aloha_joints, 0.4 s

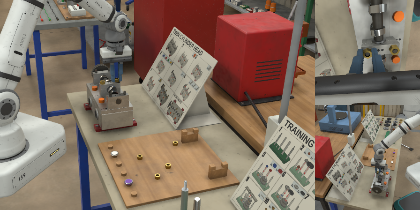R joints -76 24 105 0 50 121, 179 494 149, 0 0 -100, -70 -71 0, 16. Torso joints 491. Base. Camera 1043 -884 871, -40 80 -46, 89 46 2
[-1.334, 0.424, 1.840, 0.000, 0.876, 2.114, 0.15, 0.491, 0.000, 0.000, 0.000]

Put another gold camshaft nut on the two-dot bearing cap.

[-1.335, 0.425, 1.840, -0.001, 0.875, 2.921, 0.24, 0.491, 0.000, 0.000, 0.000]
